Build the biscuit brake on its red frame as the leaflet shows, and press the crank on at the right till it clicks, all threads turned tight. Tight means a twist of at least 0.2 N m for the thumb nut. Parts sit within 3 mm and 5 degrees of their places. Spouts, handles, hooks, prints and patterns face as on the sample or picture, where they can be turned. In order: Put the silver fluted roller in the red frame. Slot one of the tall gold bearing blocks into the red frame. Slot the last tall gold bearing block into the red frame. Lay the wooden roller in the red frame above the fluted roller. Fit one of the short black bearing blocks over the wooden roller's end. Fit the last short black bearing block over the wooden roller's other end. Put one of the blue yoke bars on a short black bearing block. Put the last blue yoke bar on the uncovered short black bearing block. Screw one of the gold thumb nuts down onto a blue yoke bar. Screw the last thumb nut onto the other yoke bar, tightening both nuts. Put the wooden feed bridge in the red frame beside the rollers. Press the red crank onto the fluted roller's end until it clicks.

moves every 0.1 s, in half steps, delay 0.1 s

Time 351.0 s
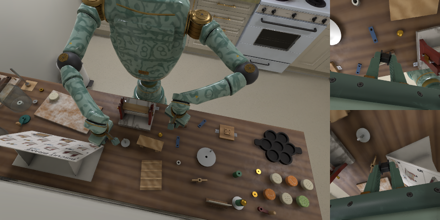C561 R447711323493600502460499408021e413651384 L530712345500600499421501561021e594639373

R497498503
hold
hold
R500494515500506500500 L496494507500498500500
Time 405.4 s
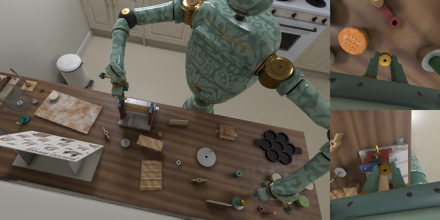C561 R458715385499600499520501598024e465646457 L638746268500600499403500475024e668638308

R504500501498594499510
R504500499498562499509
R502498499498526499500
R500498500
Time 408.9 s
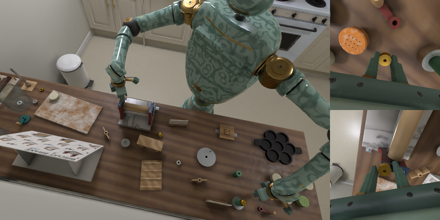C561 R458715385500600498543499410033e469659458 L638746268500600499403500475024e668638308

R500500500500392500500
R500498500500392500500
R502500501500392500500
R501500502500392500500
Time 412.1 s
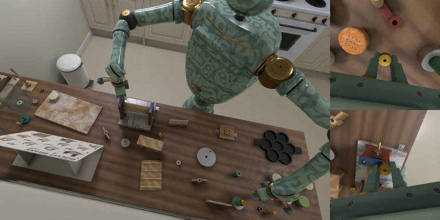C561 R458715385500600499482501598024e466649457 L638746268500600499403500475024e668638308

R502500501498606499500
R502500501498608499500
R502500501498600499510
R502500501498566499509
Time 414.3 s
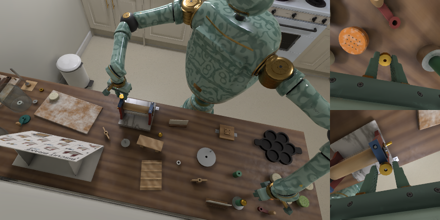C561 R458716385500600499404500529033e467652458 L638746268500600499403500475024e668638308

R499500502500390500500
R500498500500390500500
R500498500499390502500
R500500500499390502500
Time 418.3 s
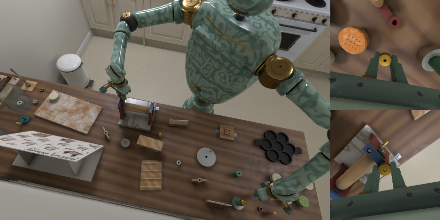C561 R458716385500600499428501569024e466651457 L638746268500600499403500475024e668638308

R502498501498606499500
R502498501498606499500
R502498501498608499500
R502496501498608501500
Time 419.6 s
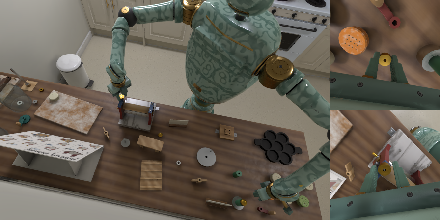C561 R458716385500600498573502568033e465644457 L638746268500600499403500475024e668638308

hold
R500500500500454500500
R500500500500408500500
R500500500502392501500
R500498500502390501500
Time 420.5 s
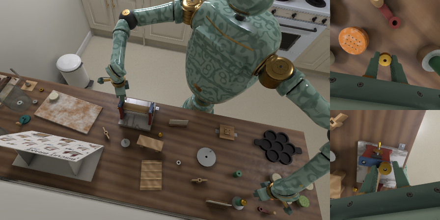C561 R458716385500600498466502594033e466649458 L638746268500600499403500475024e668638308

R502500501502392501500
R502500501502390501500
R500498500500390500500
R500500500500392500500
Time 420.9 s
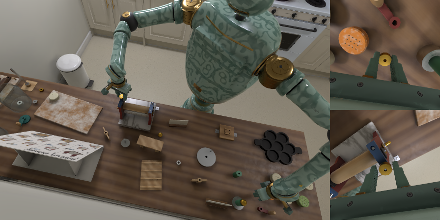C561 R458716385500600499407500538033e466651458 L638746268500600499403500475024e668638308

R500500500499392502500
R502500501500390500500
R499498502502390501500
R500500500500390500500
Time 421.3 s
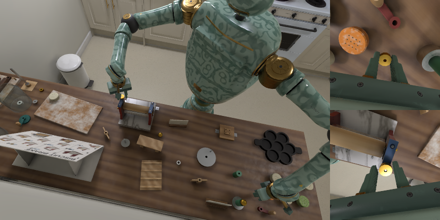C561 R458716385500600498409499457033e467654458 L638746268500600499403500475024e668638308

R500500500500392500500
R502500501499392502500
R502498501499390502500
R500498500500390500500
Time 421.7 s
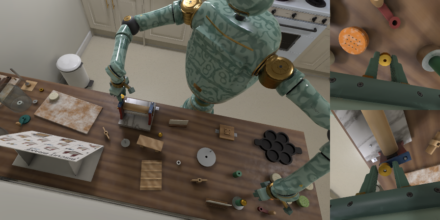C561 R458716385500600498481498402033e468658458 L638746268500600499403500475024e668638308

R500500500502390501500
R500500500502392501500
R502500501500392500500
R501500502500390500500
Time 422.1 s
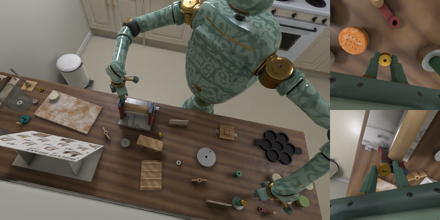C561 R458716385500600499560499420033e469660458 L638746268500600499403500475024e668638308

R499498502500392500500
R500500500500392500500
R500500500500390500500
R500500500500400500481
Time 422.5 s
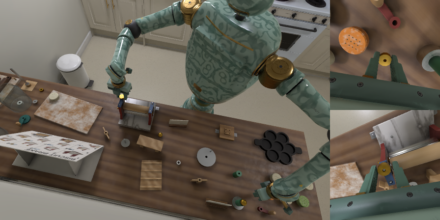C561 R458716385500600498598500479033e470662458 L638746268500600499403500475024e668638308

hold
R504500501500504500500
R504500501500556500500
R504500501500592500500
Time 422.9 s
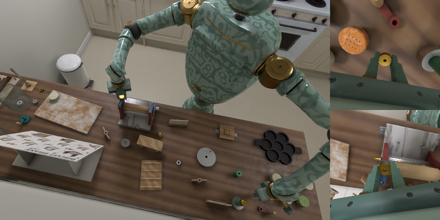C561 R458716385500600498599501513024e470663458 L638746268500600499403500475024e668638308

R504500501498606499500
R504500501498610499500
R504500501500610500500
R504500501500610500500
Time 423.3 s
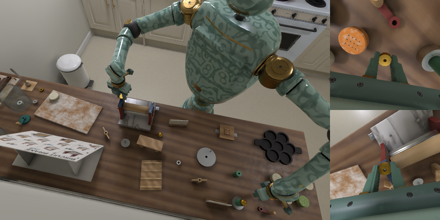C561 R457716385499600498586500448024e469661458 L638746268500600499403500475024e668638308

R504500501498610499500
R504500501498610499500
R504498501498608499500
R504498499498610499500
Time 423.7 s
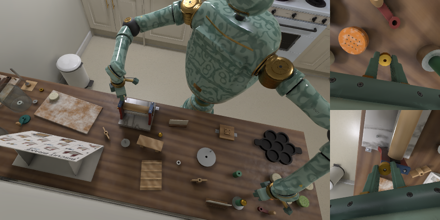C561 R457716385499600499511499401024e468658458 L638746268500600499403500475024e668638308

R504498499498610499500
R504498499498610499500
R504498499498610499500
R504498499498608499500
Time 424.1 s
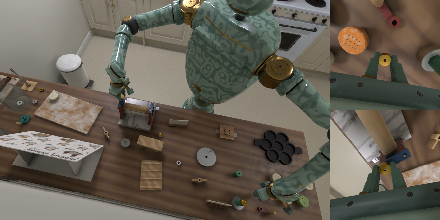C561 R457716385499600499435499424024e467655458 L638746268500600499403500475024e668638308

R504498499498608499500
R504498499498610501500
R502498499498610501500
R502498499498610501500
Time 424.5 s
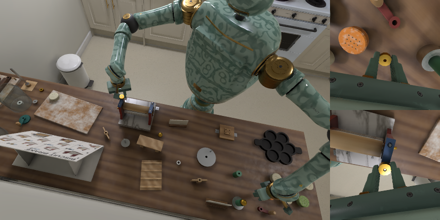C561 R458716386500600499401500484024e467653458 L638746268500600499403500475024e668638308

R502498499498610501500
R502498499498610499500
R502498499498608499500
R502498499498608499500
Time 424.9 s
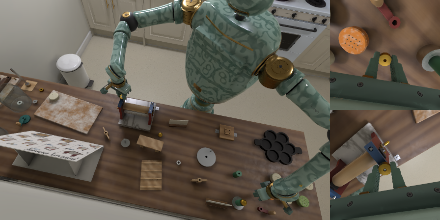C561 R458716385500600499428500570024e466650457 L638746268500600499403500475024e668638308

R500498500498608501500
R500498500498608501500
R500498500498608499500
R500498500498608499500
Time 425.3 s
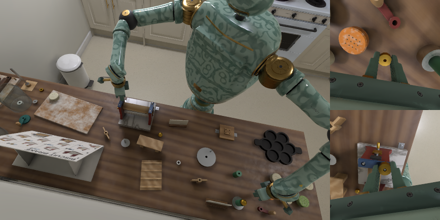C561 R458716385500600499492501600024e466648457 L638746268500600499403500475024e668638308

R500498500498606501500
R500498500498600501510
R500498500498566501509
R501498502498528499500
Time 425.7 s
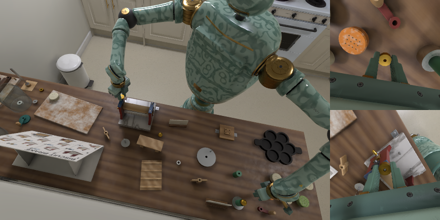C561 R458716385500600499565501576032e465645456 L638746268500600499403500475024e668638308

R501498502
hold
hold
hold
hold
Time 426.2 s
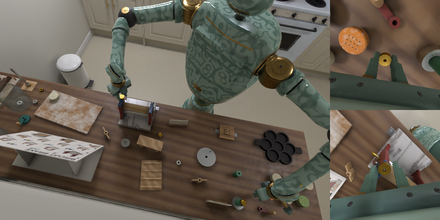C561 R458716385500600498574501567033e465645457 L638746268500600499403500475024e668638308

R500500500502454501500
R500500500501408502500
R500500500500392500500
R499498502500390500500
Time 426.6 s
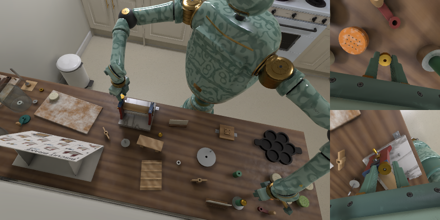C561 R458716385499600498538502593033e465646457 L638746268500600499403500475024e668638308

R499500502500390500500
R500500500502390501500
R500500500502392501500
R502500501500392500500
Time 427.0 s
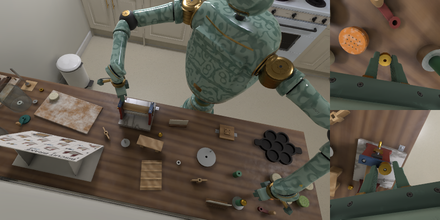C561 R458716385500600499448501585033e466650457 L638746268500600499403500475024e668638308

R502500501500390500500
R500498500500390500500
R500500500500390500500
R499500502500392500500
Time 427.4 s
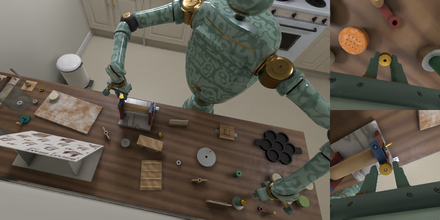C561 R458716385500600498404501529033e467652458 L638746268500600499403500475024e668638308

R502500501501390502500
R500498500501390502500
R500500500500390500500
R500500500500392500500
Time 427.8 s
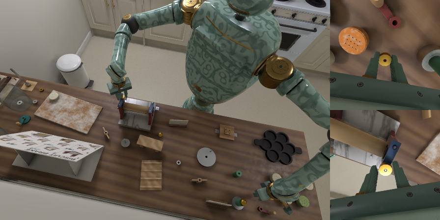C561 R458716385500600498414499448033e467655458 L638746268500600499403500475024e668638308

R502500501500392500500
R502500501502390501500
R499498502500390500500
R500498500500392500500
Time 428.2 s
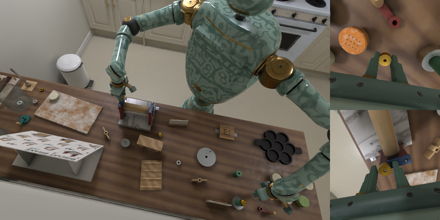C561 R458716385500600498481498402033e468658458 L638746268500600499403500475024e668638308

R502500501500392500500
R502500501500390500500
R500500500499390502500
R500500500499390502500
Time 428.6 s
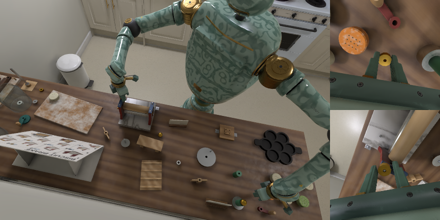C561 R458716385500600498568499426033e469661458 L638746268500600499403500475024e668638308

R499500502502390501500
R499498502500392500500
R500498500500392500500
R502500501500398500500
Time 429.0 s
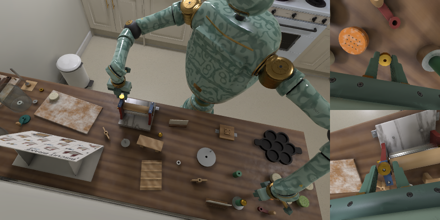C561 R458715385500600498600500500033e470663458 L638746268500600499403500475024e668638308

R502500501500436500500
R500498500500478500500
hold
hold
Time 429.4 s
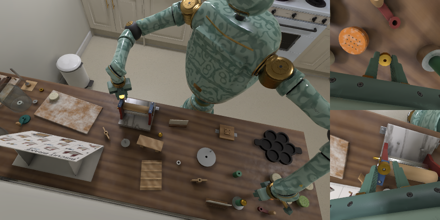C561 R458716385500600498596501528033e471664458 L638746268500600499403500475024e668638308

R500500500500512500481
R500500500500528500500
R504500501500560500500
R503500503500590500500
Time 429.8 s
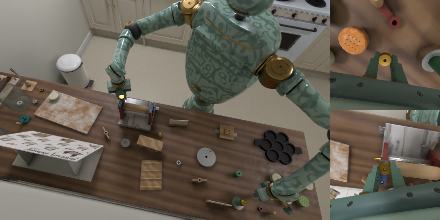C561 R458716385500600498599501513024e470664458 L638746268500600499403500475024e668638308

R503500503500602500500
R503500503500606500500
R506500502498606499500
R506500502498606499500
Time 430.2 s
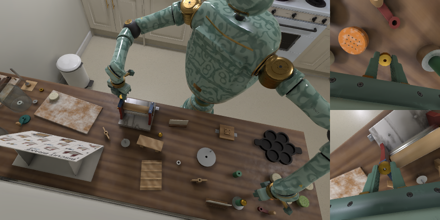C561 R457716385500600499581500441024e469661458 L638746268500600499403500475024e668638308

R506500502498606499500
R506500502499608498500
R506500502499608498500
R506500500499606498500
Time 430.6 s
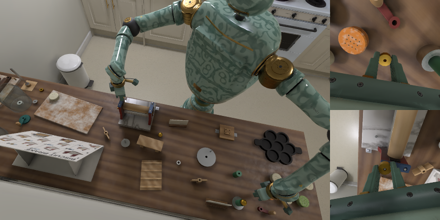C561 R457716385499600498513498401024e469659458 L638746268500600499403500475024e668638308

R506500500498606499500
R506500500498606499500
R506500500498606499500
R504500499498606499500
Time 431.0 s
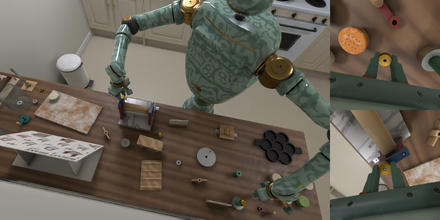C561 R457716386499600499439499421024e468656458 L638746268500600499403500475024e668638308

R505498497496606499500
R505498497496606499500
R505498497498606499500
R503498497498606499500
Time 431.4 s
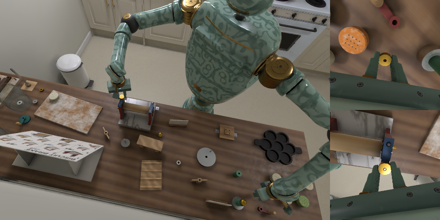C561 R458716386500600499401499489024e467654458 L638746268500600499403500475024e668638308

R503498497498606499500
R502498499498606501500
R501498498498606501500
R501498498498604499500
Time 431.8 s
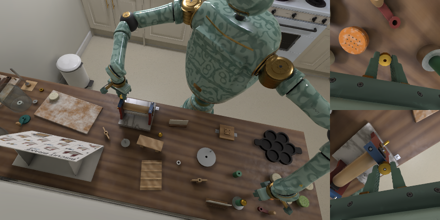C561 R458716386500600499423500563024e466651458 L638746268500600499403500475024e668638308

R501498498498582499500
R501498498498560501500
R501498498498550501500
R500498500498550499500
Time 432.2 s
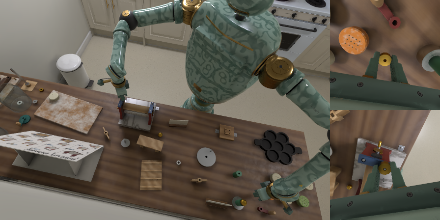C561 R458716385500600499470501595024e466649457 L638746268500600499403500475024e668638308

R500498500498550499500
R500498500498548499500
R500500500500500500500
hold
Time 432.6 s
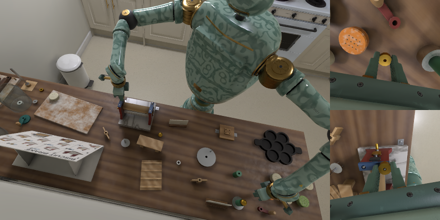C561 R458716385500600499501501600024e466648457 L638746268500600499403500475024e668638308

hold
hold
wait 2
R499500502500506500500
R499500502500512500500
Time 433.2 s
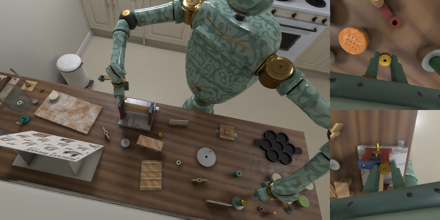C561 R458716385500600499494501600024e466648457 L638746268500600499403500475024e668638308

hold
R500500500500506500500
hold
hold
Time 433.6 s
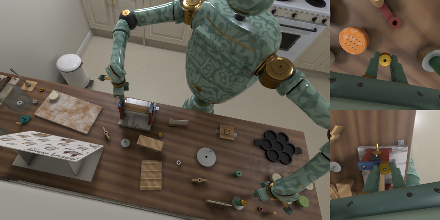C561 R458716385500600499498501600024e466648457 L638746268500600499403500475024e668638308

R499500502500502500512
hold
hold
R502498501
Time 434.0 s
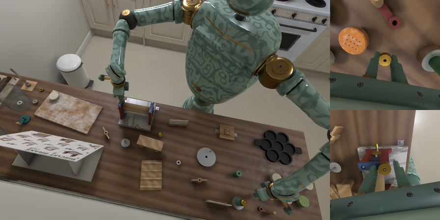C561 R458716385500600499499501600036e466648457 L638746268500600499403500475024e668638308

hold
hold
hold
R500490500 L492486506500502500500
R500476500500496500500 L482472511500504500500
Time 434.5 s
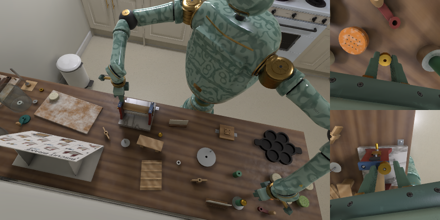C561 R458716385500600499499501600036e466648457 L638746268500600499403500475024e668638308

R501450496499480502500 L468450517500508500500
R502426488498458501536 L453430525500512500500
R503414470498438501500 L443420531500512500500
R506414452498424501500 L440420534502512501500
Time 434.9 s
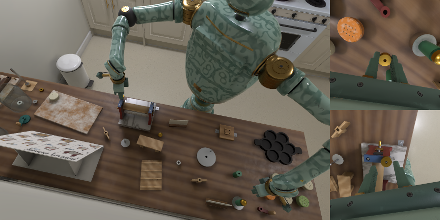C561 R458705384499600498483502598041e465644457 L631736272500600499402500480024e672636311

R510422432497418503500 L435422535502514501500
R514434421497418503500 L434428539502514499500
R517450411498418506500 L431434542501514498500
R521466404498416508500 L425438546500514500500
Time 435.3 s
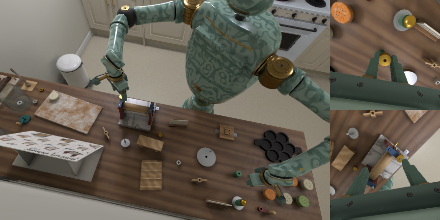C561 R461688370499600495430503571072e466638446 L617719279500600499401500490024e674634313

R524482401498416508500 L422448551502514501500
R524494401496418507500 L420458557502514501500
R522502408498428508500 L419468561502516501500
R519504422498438508500 L418476565502516501500
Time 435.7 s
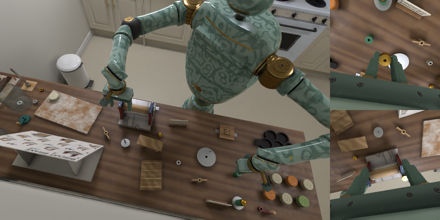C561 R466683346498600491400499508072e477639420 L597707292500600499400500502024e665635306

R513504452498460506500 L420484565502514501500
R504504478497480503500 L420490570500514500500e420506459
R500502494 L420494572500514500500
L418496569500514500500
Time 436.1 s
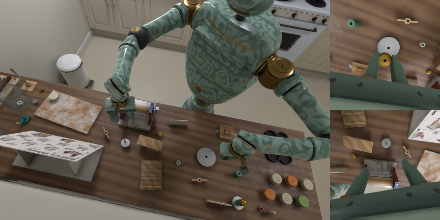C561 R469684337497599490402495482072e481640414 L579704306500600499401500513024e647637297

L420500570502514501500
L422500570501514502500
L422500572501514502500
L422502572502514501500
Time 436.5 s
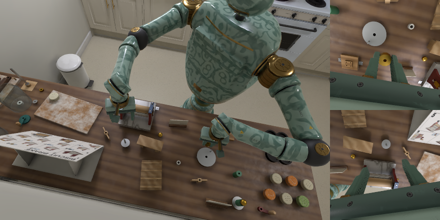C561 R469684337497599489402495482072e481640414 L563704319500600499403500523024e629639293

L422504572500514500500
L422504572499514502500
L422504572501514502500
L424504573502512501500
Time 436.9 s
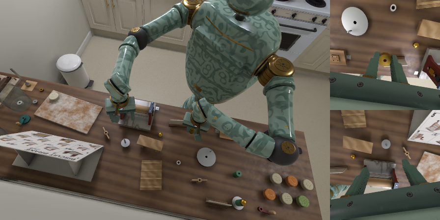C561 R469684337497599489402495482072e481640414 L543705337500600499406501534024e598641296

L422504572502512501500
L422504572501514502500
L422504572501514502500
L422504570499512502500e419516561
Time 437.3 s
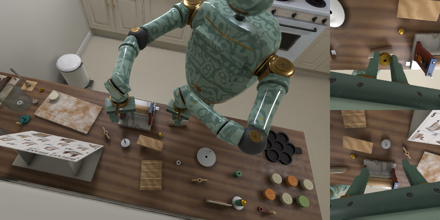C561 R469684337497599489402495483072e481640414 L526706353500600499410501544024e576641306

L422504572499512502500
L422506572501512502500
L425508569501512502500
L431510563501510502500
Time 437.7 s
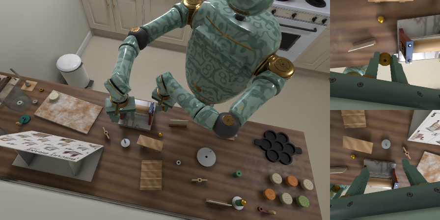C561 R469684337497599489402495482072e481640414 L511707367500600499414501551024e563644318

L449510545501508502500
L469510528
L486506510499502502500
L498502501
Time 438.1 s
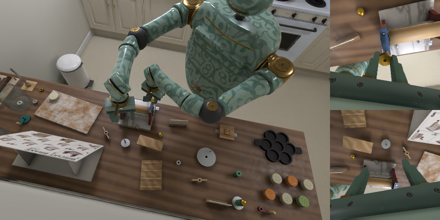C561 R469684337497599489402495483072e481640414 L499709377500600499417500556024e554646331

hold
L500500500
L500502500
L500510500
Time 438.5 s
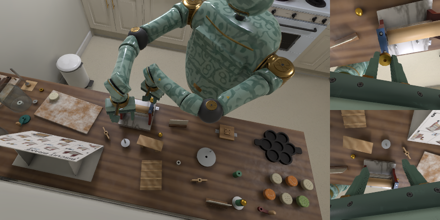C561 R469684337497599489402495482072e481640414 L498710378499600499417500556024e554646331

L501520502
L501524502
L502522501
L500518500
